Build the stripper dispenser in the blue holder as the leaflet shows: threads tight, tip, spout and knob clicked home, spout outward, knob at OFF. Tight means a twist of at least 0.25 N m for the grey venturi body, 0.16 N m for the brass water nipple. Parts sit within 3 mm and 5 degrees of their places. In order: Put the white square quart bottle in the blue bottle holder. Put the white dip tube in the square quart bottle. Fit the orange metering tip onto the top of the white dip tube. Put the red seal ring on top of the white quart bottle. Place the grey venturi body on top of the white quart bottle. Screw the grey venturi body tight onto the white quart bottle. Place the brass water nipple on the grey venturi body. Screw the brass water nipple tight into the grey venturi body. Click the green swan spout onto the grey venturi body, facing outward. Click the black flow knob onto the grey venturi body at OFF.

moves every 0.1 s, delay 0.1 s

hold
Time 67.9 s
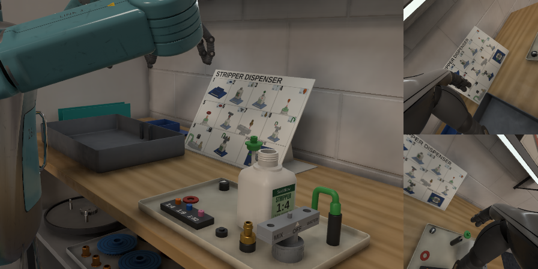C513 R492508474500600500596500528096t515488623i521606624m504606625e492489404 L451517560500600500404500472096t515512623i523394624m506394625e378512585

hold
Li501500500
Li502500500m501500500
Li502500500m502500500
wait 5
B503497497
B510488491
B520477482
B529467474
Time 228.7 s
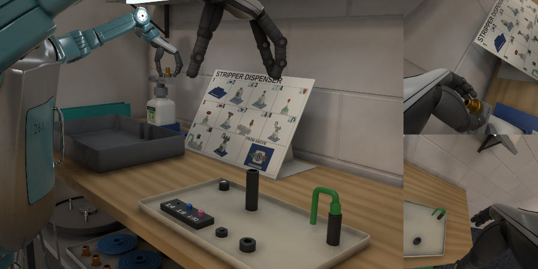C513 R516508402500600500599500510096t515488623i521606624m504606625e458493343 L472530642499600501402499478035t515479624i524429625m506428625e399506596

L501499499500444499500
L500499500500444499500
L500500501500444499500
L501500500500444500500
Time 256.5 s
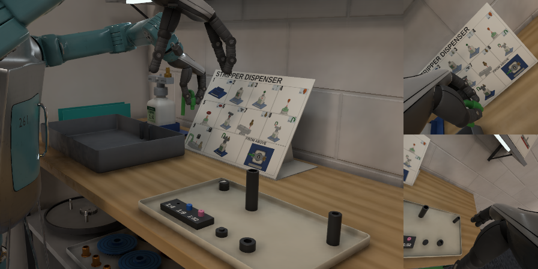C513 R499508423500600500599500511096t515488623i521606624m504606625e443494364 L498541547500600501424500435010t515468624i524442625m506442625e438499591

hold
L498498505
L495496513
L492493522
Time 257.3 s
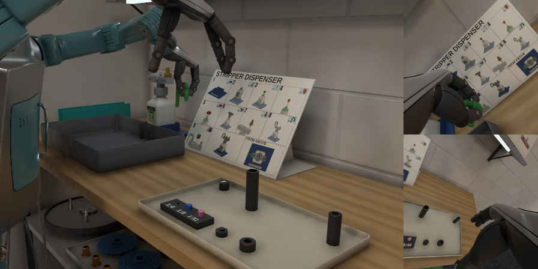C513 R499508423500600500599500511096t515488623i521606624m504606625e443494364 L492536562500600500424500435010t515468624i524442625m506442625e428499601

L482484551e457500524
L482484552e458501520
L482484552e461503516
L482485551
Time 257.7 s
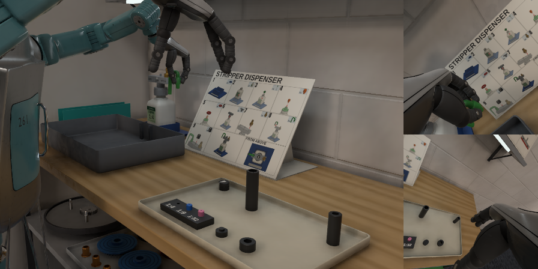C513 R499508423500600500599500511096t515488623i521606624m504606625e443494364 L484529584500600500423500436010t515468624i524442625m506442625e411499611

L482485551
L482484551
L481484552
L482484551500501500500
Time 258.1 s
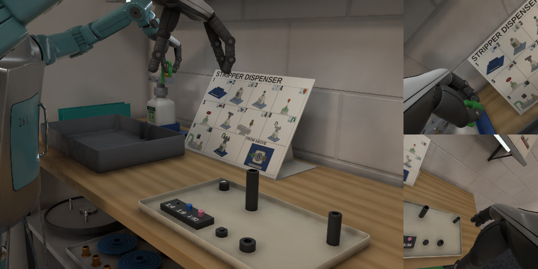C513 R499508423500600500599500511096t515488623i521606624m504606625e443494364 L475522608500600500423500436010t515468624i524442625m506442625e393503616

L482485551
L482487551
L482490550501500500500
L483494547503500497500
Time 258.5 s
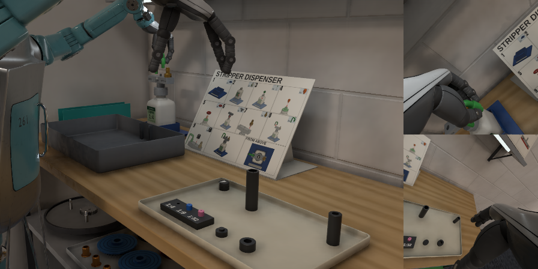C513 R499508423500600500599500511096t515488623i521606624m504606625e443494364 L468517627500600500423500437010t515468624i524442625m506442625e387504616

L484498543505500495500
L484503542505500495500
L484508542504500496500
L486512539
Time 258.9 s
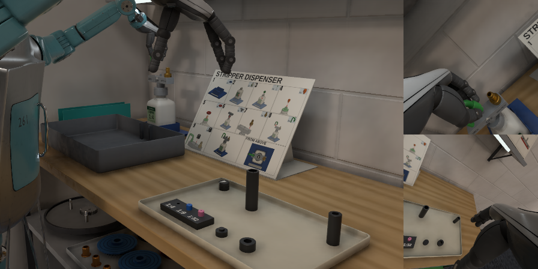C513 R499508423500600500599500511096t515488623i521606624m504606625e443494364 L461517648507600506423509437010t515468624i524442625m506442625e377507616

L488513533
L492512523500500501500
L495509515499500501500
L498504508
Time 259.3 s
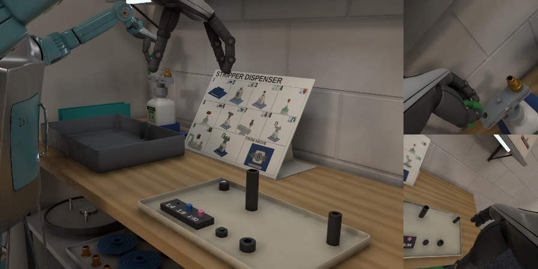C513 R499508423500600500599500511096t515488623i521606624m504606625e443494364 L457522659506600505422508437010t515468624i524442625m506442625e375508616

hold
L500500500
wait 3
Lt503483494i498510496
L500500499
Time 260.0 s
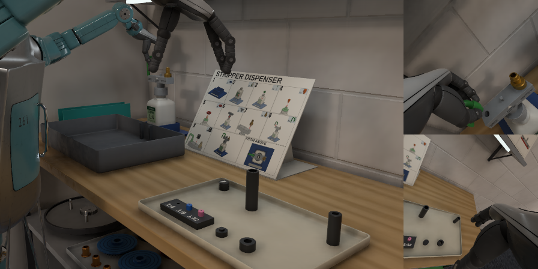C513 R499508423500600500599500511096t515488623i521606624m504606625e443494364 L457522660506600505423508437010t515468624i524442625m506442625e375508616

hold
hold
hold
L500501500501500501500
L500501499502500502500
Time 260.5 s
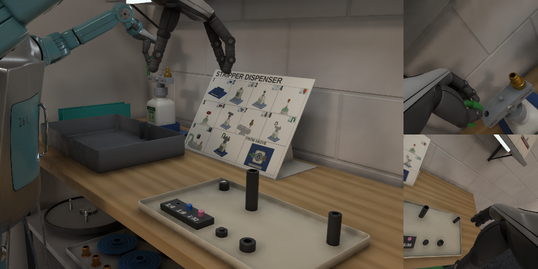C513 R499508423500600500599500511096t515488623i521606624m504606625e443494364 L457522660506600505423508437010t516468624i524443625m506442625e375508616

L500502499502500503500
L500503499502500503500
L500503499502499503500
L500503500502499503500
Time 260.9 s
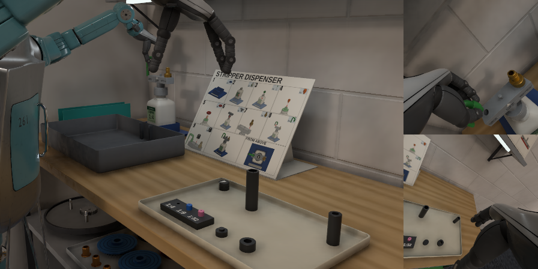C513 R499508423500600500599500511096t515488623i521606624m504606625e443494364 L457523659503600508422507437010t516468624i524443625m506442625e376508616

L501504500500500503500
L501506500498500503500
L501507501498499503500
L500507501
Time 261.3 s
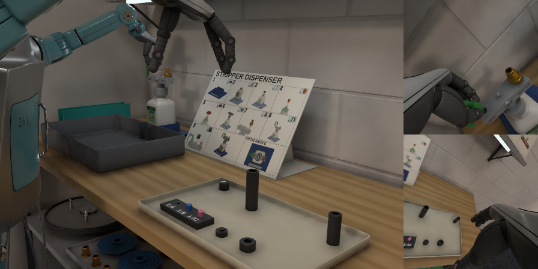C513 R499508423500600500599500511096t515488623i521606624m504606625e443494364 L457526659498600508423503437010t516468624i524443625m506442625e378507617

L500508501499500501500
L500508500
L500507500
L500506500
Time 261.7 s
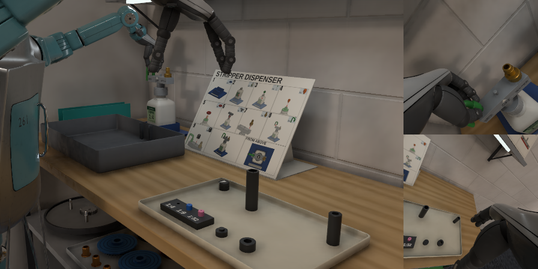C513 R499508423500600500599500511096t515488623i521606624m504606625e443494364 L457529660496600506423501436010t516468624i524443625m506442625e377508616

L500506500
L500506500
L500506500
L500507500
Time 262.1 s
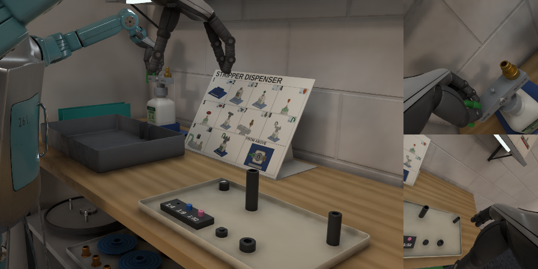C513 R499508423500600500599500511096t515488623i521606624m504606625e443494364 L457531660496600507423502436010t516468624i524443625m506442624e376508616

L500507500
hold
L500508500
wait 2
L500506500
L500504500
